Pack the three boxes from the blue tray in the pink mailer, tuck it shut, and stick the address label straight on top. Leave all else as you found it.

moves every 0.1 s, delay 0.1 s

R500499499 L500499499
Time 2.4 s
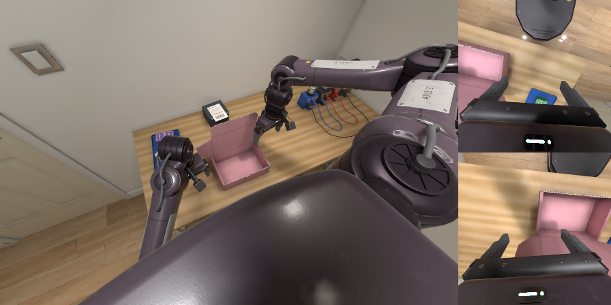C558 R540646363500600500417500444110e595548323 L467641308500600500417500445110e452619225 E466558

R500496499 L500496499
R500489498e499491501 L500489498e500490502
R499481498e499482501 L500482498e500481501
R499479498e498478502 L500480498e501478501
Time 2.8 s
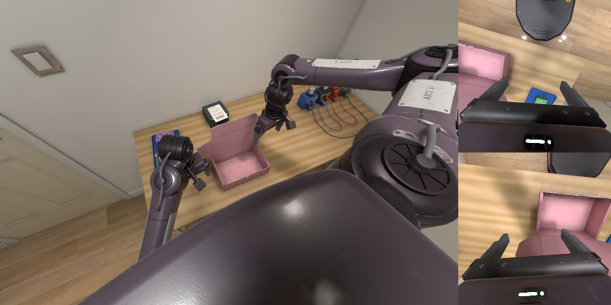C558 R540645363500600500417500444110e595549323 L467641308500600500417500445110e452620225 E466558

R500482498e498481502 L499483498e501481501
R500488499e498488502 L499489499e500487502
hold
L500499499
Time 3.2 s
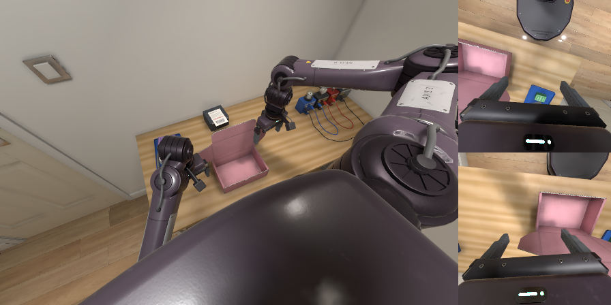C558 R540646363500600500417500444110e595548323 L467642308500600500417500445110e452619225 E466558

hold
hold
hold
hold
R498499497500497501500
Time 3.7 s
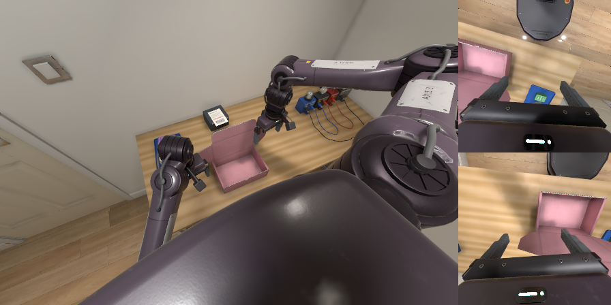C558 R540646363500600500417500444110e595548323 L467641308500600500417500445110e452619225 E466558

R497498494499492502500
R495497490498487502500
R493496486498482504500
R492496484498478505500
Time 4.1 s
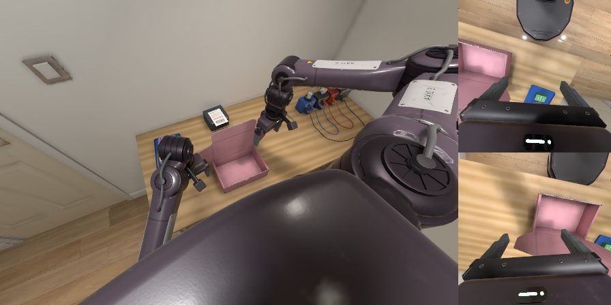C558 R539645361498600498424497435110e595548322 L467641308500600500417500445110e452619225 E466558

R492495482498474506500
R490493480498470508500
R490491479499468509500
R490491478500466509500
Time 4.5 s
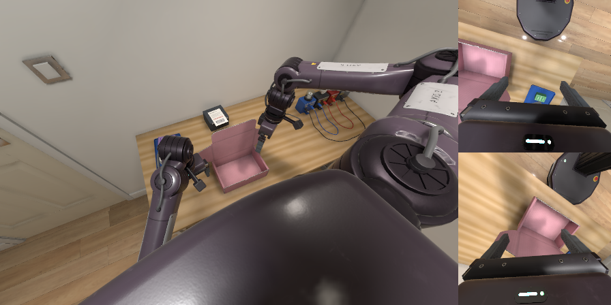C558 R534643353489599492461488409110e599548319 L467641308500600500417500445110e452619225 E466558

R491491478500466509500
R491490479501466510500
R492489479502467510500
R493489480502469510500
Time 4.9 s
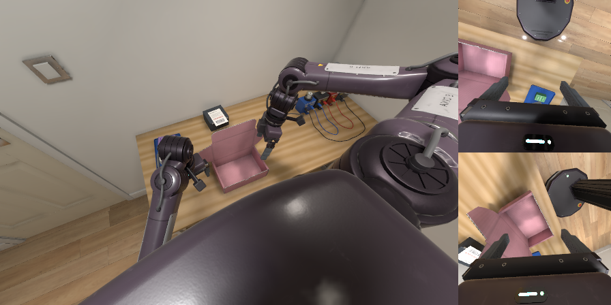C558 R531640345482597486508487401110e601548316 L467641308500600500417500445110e452619225 E466558

R495490482503472509500
R496492485503476508500
R496493487502481507500
R497494490502485505500
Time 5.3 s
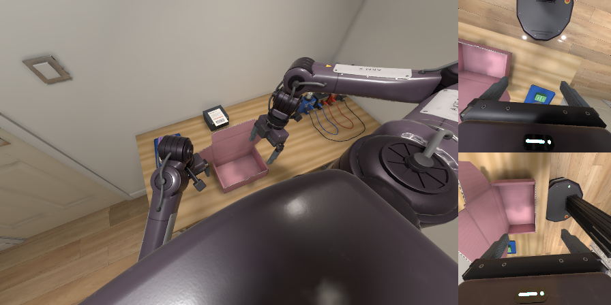C558 R528636337476595480550495414110e604548313 L467641308500600500417500445110e452619225 E466558

R498496493502490503500
R499497496501496502500
R499498498500499501500
hold
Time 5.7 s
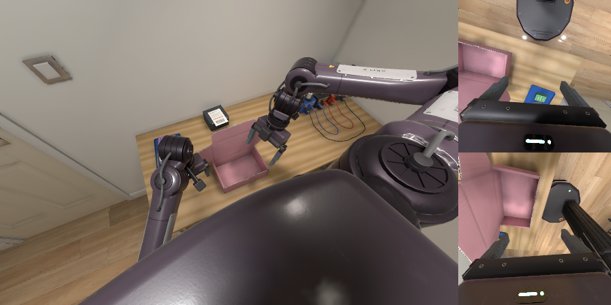C558 R527634335473594478563500423110e605548311 L467641308500600500417500445110e452619225 E466558

hold
hold
hold
R500499498
R500499497
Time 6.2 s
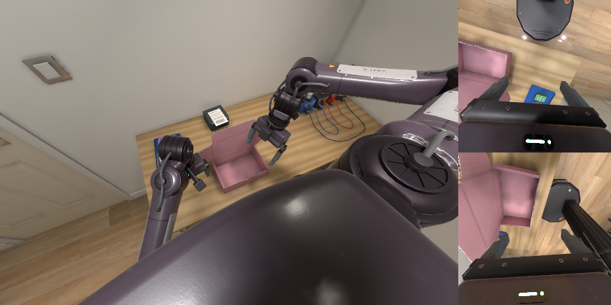C558 R527634335474594478563500423110e605548311 L467641308500600500417500445110e452619225 E466558

hold
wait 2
L499500499
L496500500
L489500501501499500500
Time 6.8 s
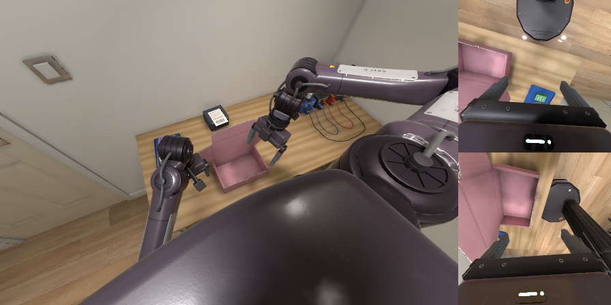C558 R527634334474594478563500423110e605548311 L467642308500600500417500445110e452619225 E466558

L481502503501498501500e499500500
L472503504502498501500e499500500
L465504504502498501500e498500500
L458506503502497502500e497500500
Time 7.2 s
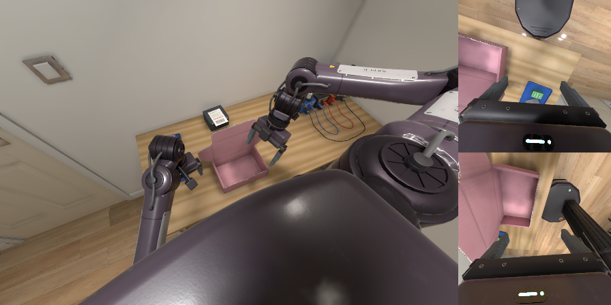C558 R527634334474594478563500423110e605548311 L457643310499600502418500442110e451619225 E466558

L451507500502496502500e496500499
L445508497502496502500e495501498
L441510493502495503500e495501498
L438511488502495503500e495501497
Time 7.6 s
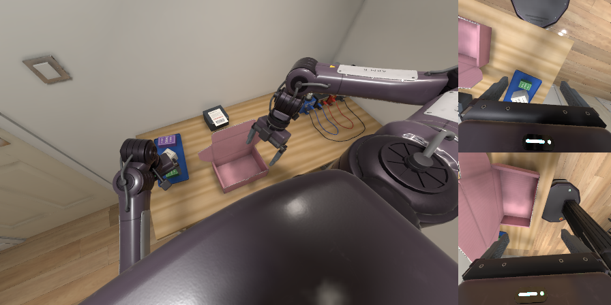C558 R527634334474594478563500423110e605548311 L435646311496600504422499438110e450620223 E466558

L436512482502495503500e494500497
L436512477502495503500e493501496
R500499498 L438513471502496502500e493501495
L440513465502496502500e494501495
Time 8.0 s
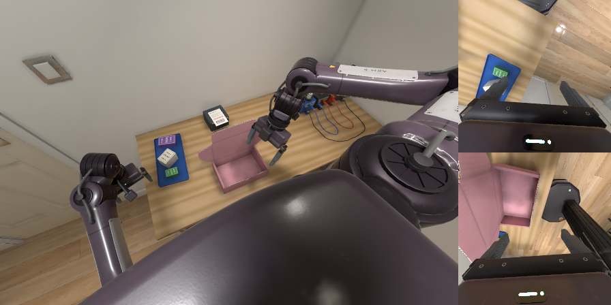C558 R528634334474594478563500423110e605548311 L410651304492599506426498433110e448620222 E466558

L445513461502495502500e494501495
L451513458501495502500e494501494
L456513456501496502500e494501493
L462512455501497501500e494500494
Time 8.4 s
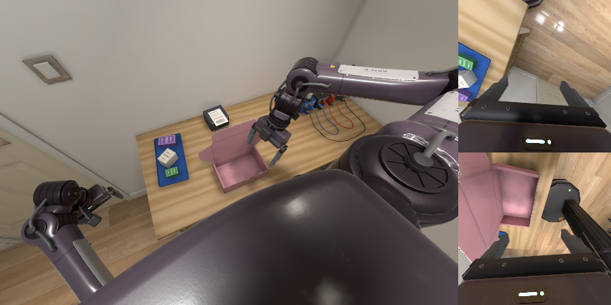C558 R528634334474594478563500423110e606548311 L386657288489599508431499428110e447620220 E466558

L469511456501497501500e495500494
L475509460501497501500e496501494
L480508463501497500500e496501495
L485506468e496501497
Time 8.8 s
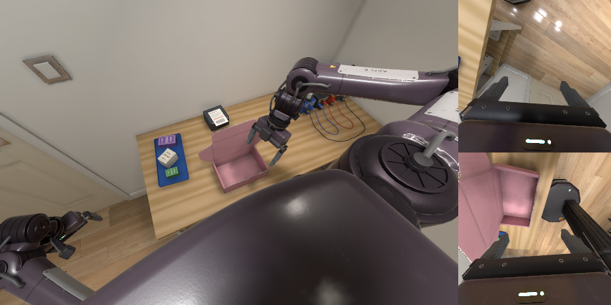C558 R528634334474594478563500423110e606547311 L370663268488599510435499424110e446621217 E466558

L489505475500498501500e496500495
L492503482
L496502488500499500500
L498500494
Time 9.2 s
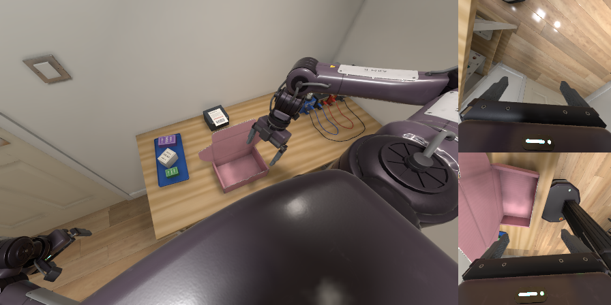C558 R528634335474594478563500423110e606548311 L366665258487599510436499423110e445621216 E466558

hold
hold
hold
hold
L500500498
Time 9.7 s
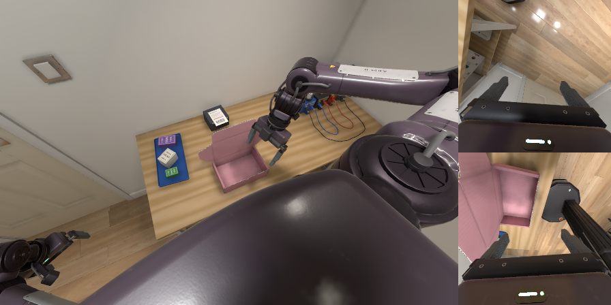C558 R528634335474594478563500423110e606548311 L365665258487599510437500423110e445621216 E466558

L500500497
hold
hold
L500499499
B500500496
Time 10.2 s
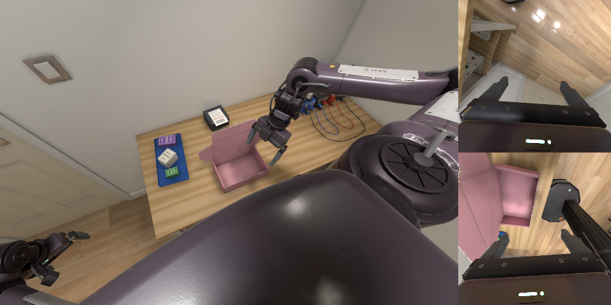C558 R528634335474594478563500423110e606548311 L365665257487599510437499423110e445621216 E466558

B500499487
B500499475
B500498463
B500497452
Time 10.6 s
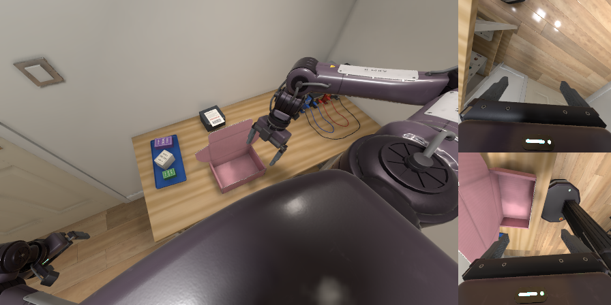C558 R528634335474594478563500423110e606548311 L366665257487599510437500423110e446621216 E466558

B500497444
B499497437
B499496431
B500496426
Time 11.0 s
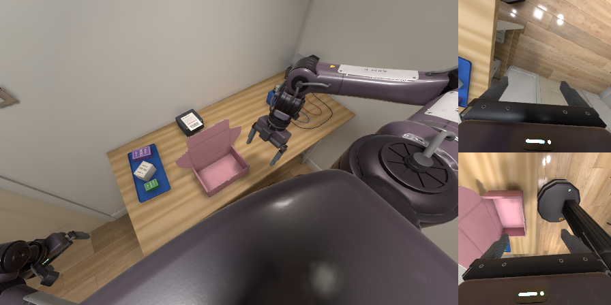C558 R528634334474594478563500423110e606548311 L365665257487599510437500423110e445621216 E466558

B500496424
B500496424
B500496427
B499496431
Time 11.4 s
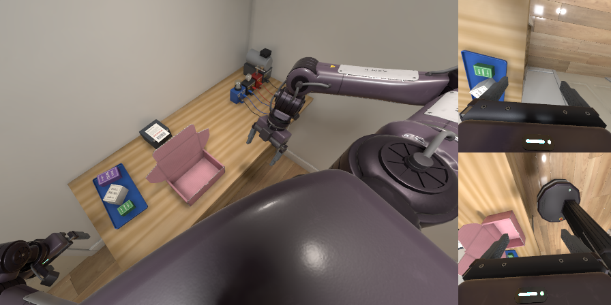C558 R528634334473594478563500423110e606548311 L365665257487599510437499423110e445621216 E466558

B499496436
B500497443
B500498452
B500498463
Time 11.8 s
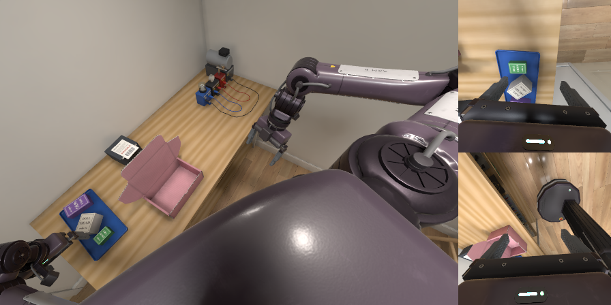C558 R528634334473594478563500423110e605548311 L365665257487599510437499423110e445621216 E466558

B500498474
B500499486
hold
hold
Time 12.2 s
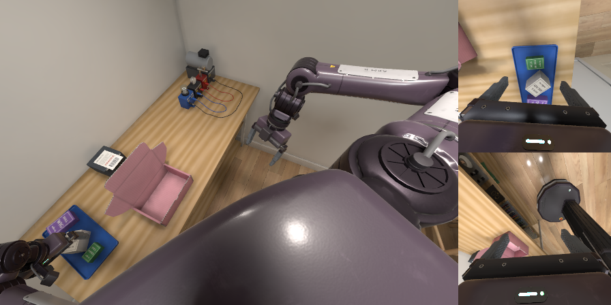C558 R528634334473594478563500423110e606548311 L365665257487599510437499423110e445621216 E466558

hold
hold
hold
E501500
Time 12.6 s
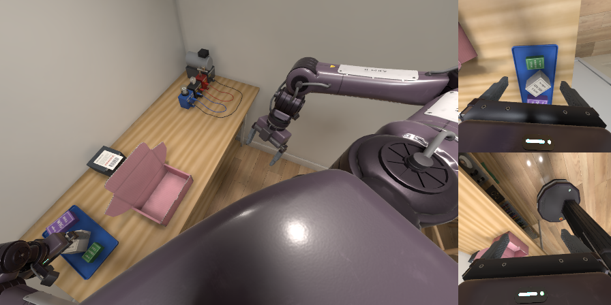C558 R528634335474594478563500423110e606548311 L365665257487599510437499423110e445621216 E466558

E514500
E541500
E574500
E605500
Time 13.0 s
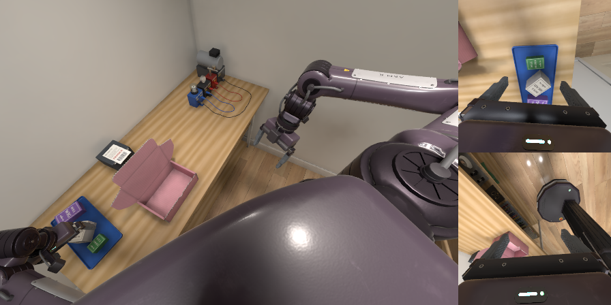C558 R542634329471594482551500414110e616548295 L370665276489599512426499433110e443621224 E474558

E628500
E640500
E638500
E622500
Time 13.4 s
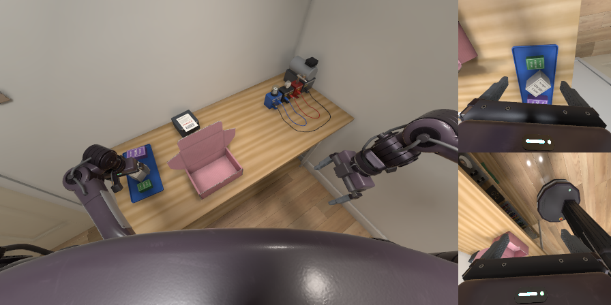C558 R582634297466594499504500400110e630548231 L406665334496599516403499477110e445621253 E503558

E595500
E560500
hold
hold
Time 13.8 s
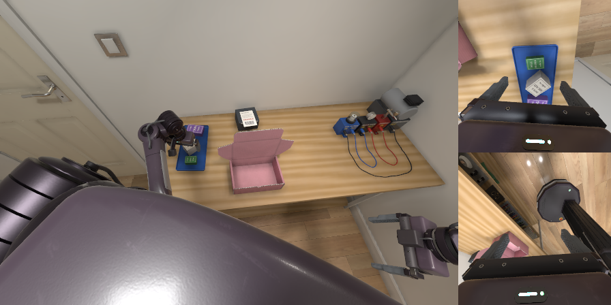C558 R600634260468594512465500406110e619548180 L452665362502599516401499516110e456621272 E526558

hold
hold
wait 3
L498500500501499500500
L496501502502497500500
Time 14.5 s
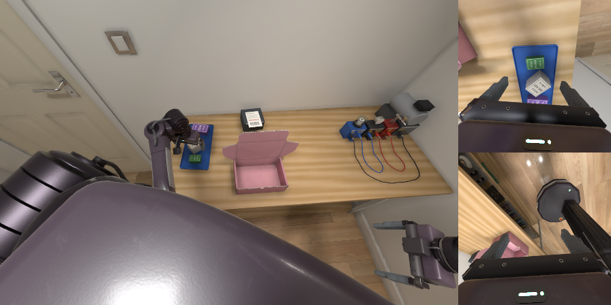C558 R601634257468594513462500407110e617548178 L455665363502599516402499518110e456621273 E527558

L493503505505494500500
L492506506507491501500e459501485
L495509504509491500500e452498481
L499512501510492499500e451494481
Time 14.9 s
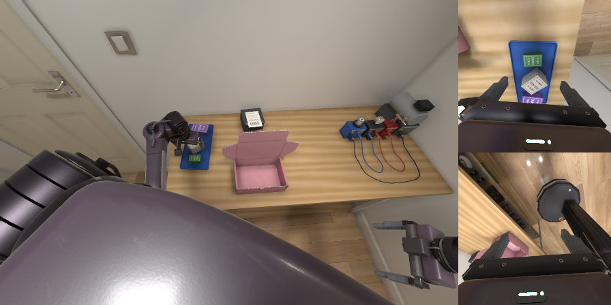C558 R601634257468594513462500407110e617548178 L453667365500597522400497509110e446621269 E527558

L502514496509494498500e454490483
L504513493507497498500e463489486
L504509494505499498500e476492491
L502504497e489496496
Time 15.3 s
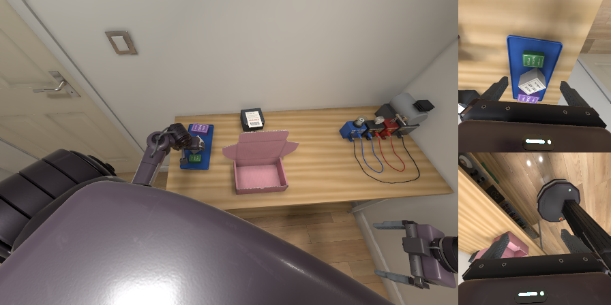C558 R601634257468594513462500407110e618548178 L454673364499594534400499500110e428618262 E527558

Le497499500
hold
L499500499
L499500499500500500497
